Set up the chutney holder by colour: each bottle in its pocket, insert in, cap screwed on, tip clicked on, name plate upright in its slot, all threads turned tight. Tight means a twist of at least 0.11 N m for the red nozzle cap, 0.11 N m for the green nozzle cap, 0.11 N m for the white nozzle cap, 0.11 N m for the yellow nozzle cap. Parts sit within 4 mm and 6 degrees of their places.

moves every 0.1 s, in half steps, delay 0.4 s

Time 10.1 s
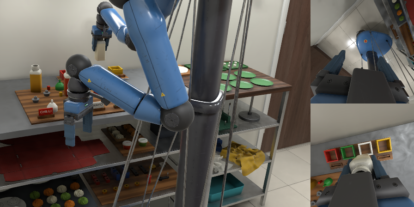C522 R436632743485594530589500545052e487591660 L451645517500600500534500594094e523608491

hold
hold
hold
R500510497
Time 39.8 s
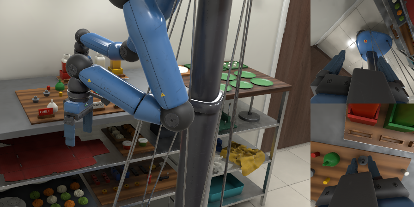C522 R416663699487598512567500575032e483603639 L451645517500600500534500594094e523608491

hold
hold
R500496500
R501480502
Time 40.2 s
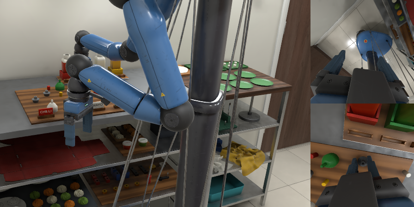C522 R416664699487598512567500575015e483603639 L451645517500600500534500594094e523608491

R505458506500502500500
R517432520500506500500
R529414535500510500500
R542410554500514500500
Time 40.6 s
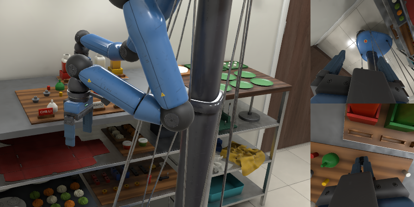C522 R416662699487598512567500575012e483603639 L451645517500600500534500594094e523608491

R549416566499516498500
R555424573499518498500
R558428577500520500500
R559432581500520500500
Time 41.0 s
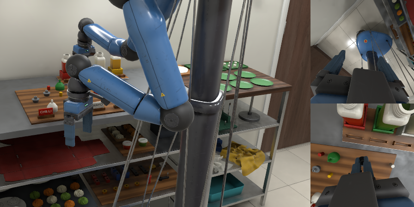C522 R422645706487598513572500570012e484601643 L451645516500600500534500594094e523608491

R560438582500520500500
R561446587502520499500
R562454591502520499500
R563472596500518500500
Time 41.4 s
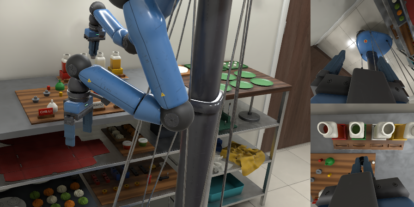C522 R434629723489598514581501559012e485596654 L451645517500600500534500594094e523608491

R562492594500516500500
R551522580502512499500
R535546562502508499500
R518550534
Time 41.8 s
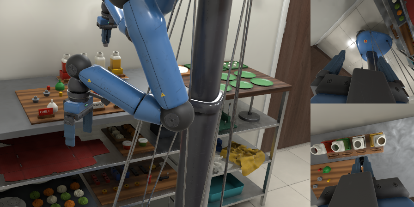C522 R448619744492598515589500546012e488586667 L451645517500600500534500594094e523608491

R505542512501502502500
R497524500
hold
hold
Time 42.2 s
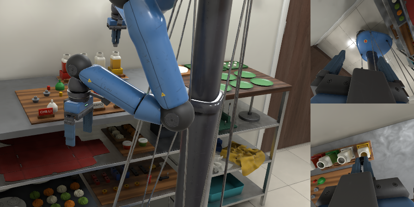C522 R456627757493599515592500540012e491578675 L451645517500600500534500594094e523608491

hold
R500508497
R500514497
R499518498
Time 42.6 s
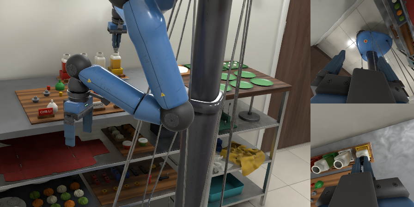C522 R456630757493598516592500539012e491579675 L451645517500600500534500594094e523608491

R499520498
R500518500
R502518499
R502518499
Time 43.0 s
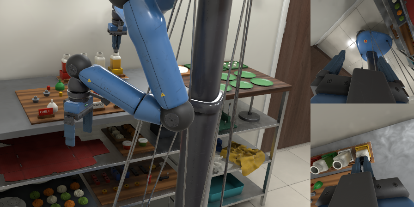C522 R456632757493598516592500539012e492579674 L451645517500600500534500594094e523608491

R502518499499500498500
hold
hold
R502524499
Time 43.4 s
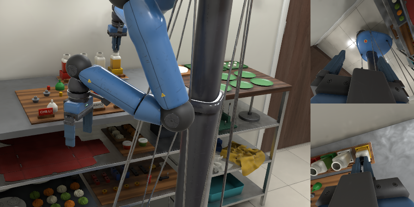C522 R456633757492598517592500539012e492579674 L451645516500600500534500594094e523607491

R502532499
R502536499
R502542499
R502542499
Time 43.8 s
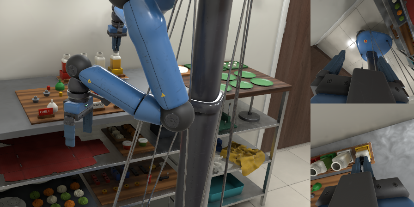C522 R456634757493598517592500539012e491579674 L451645516500600500534500594094e523608491

R502542499
R502540499
hold
hold
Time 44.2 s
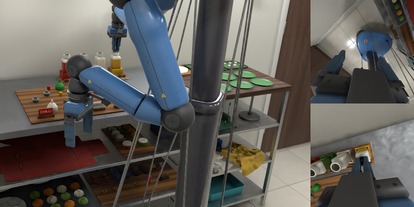C522 R456635757492598518592500539012e491579674 L451645516500600500534500594094e523607491

hold
R500520497
R500506497496500498517
R502502499
hold
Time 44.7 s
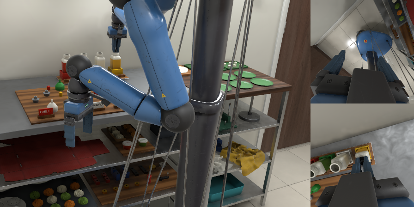C522 R456636757492598518592500539012e491579674 L451645516500600500534500594094e523608491

hold
R500500497
hold
R498496501
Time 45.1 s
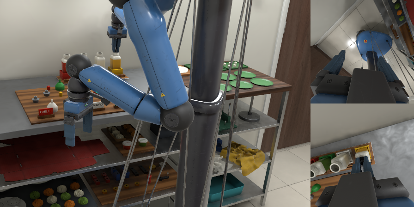C522 R456636758493598516592500539019e492580674 L451645517500600500534500594094e523608491

R499480498
R495460494500498500500
R478444474500494500500
R458438449500490500500
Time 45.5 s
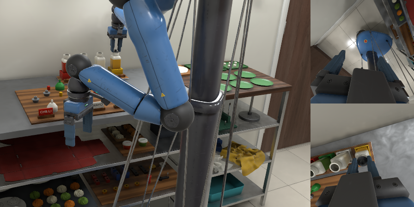C522 R456636757493598516592500539029e491579674 L451645516500600500534500594094e523608491

R442452426500486500500
R429470411500484500504
R424486405499480498500
R424496402499478498500
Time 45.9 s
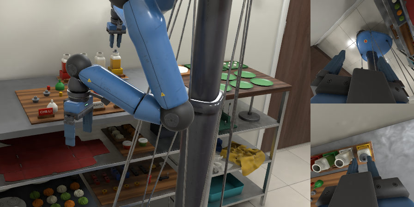C522 R453626753493598516591500542029e489582671 L451645517500600500534500594094e523608491

R426506401498478501500
R427512399498476501500
R430516400500476500500
R432522398500476500500
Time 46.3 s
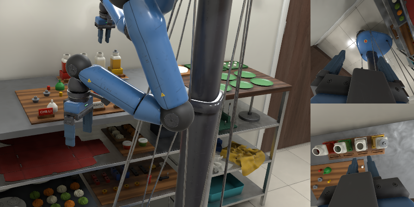C522 R437620734491598515584499554029e483590660 L451645516500600500534500594094e523608490

R431526401498474501500
R431528401498474501500
R433530403499476498500
R434534404500476500500
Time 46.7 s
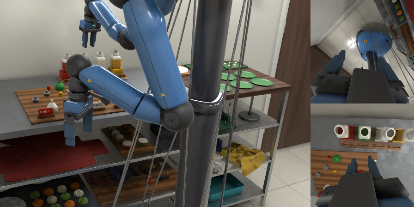C522 R422623711488598514573499568033e479596648 L451645517500600500534500594094e523608491

R434540404498478501500
R435544406498478501500
R436550410500480500500
R441560416500482500500
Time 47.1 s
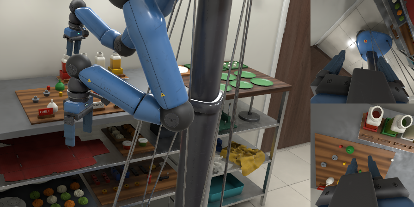C522 R406629690486598511559499581033e475599638 L451645517500600500534500594094e523608491

R451570431498486501500
R464574450498488501500
R481562474
R494544492501496502500
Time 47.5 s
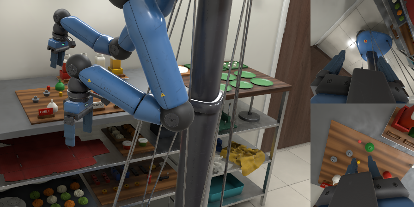C522 R392640669485599508545499589033e471599629 L451645517500600500534500594094e523608491

R500524500
hold
hold
hold
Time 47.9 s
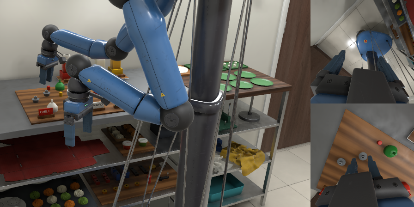C522 R386655660484599507538500592033e469599626 L451645517500600500534500594094e523608491

R501510502
R500520503
R500524503
R500524500
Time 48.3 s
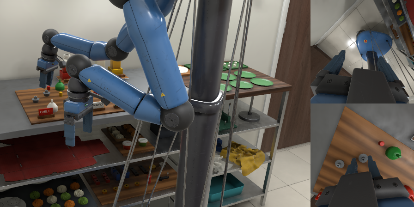C522 R386657660484598507538500593033e470599626 L451645517500600500534500594094e523608491

R500520500
R500514500498500501468
hold
hold
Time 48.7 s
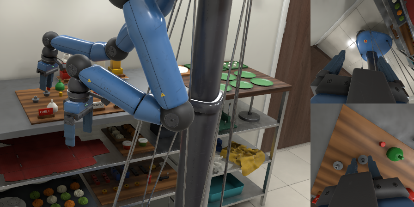C522 R386661660484598507538500593033e469599626 L451645517500600500534500594094e523608491

hold
hold
hold
R500496500
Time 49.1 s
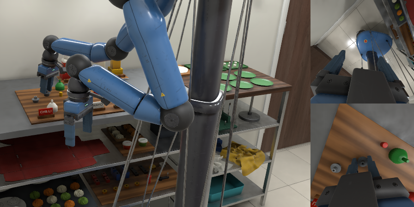C522 R386664660483598506538500593016e469599627 L451645517500600500534500594094e523608491

R501480502500502500500
R505458506500504500500
R518434524502506499500
R530420545500510497500
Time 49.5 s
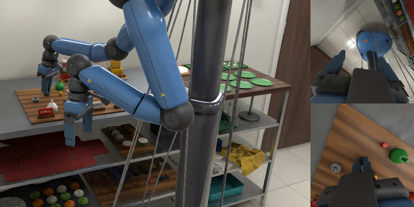C522 R386664660483598506538500593012e469599627 L451645517500600500534500594094e523608491

R542420564499514498500
R551426577500518500500
R554434585500520500500
R555440589499520498500
